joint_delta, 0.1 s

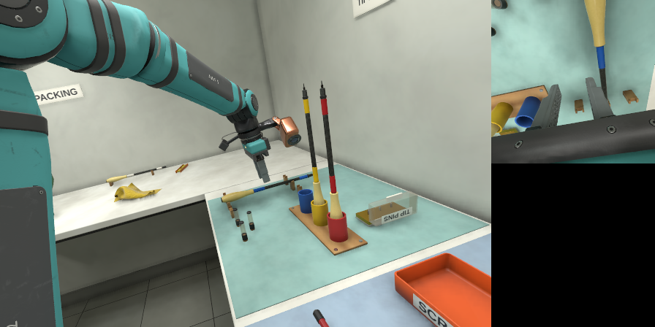R joints -45 11 100 -6 64 56, 578 482 828, 12 -2 -99, 16 99 0, 36. Base. Camera 293 -201 1092, 31 91 -28, 91 -37 -20

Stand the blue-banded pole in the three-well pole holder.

R510545443603581446500 B500500500
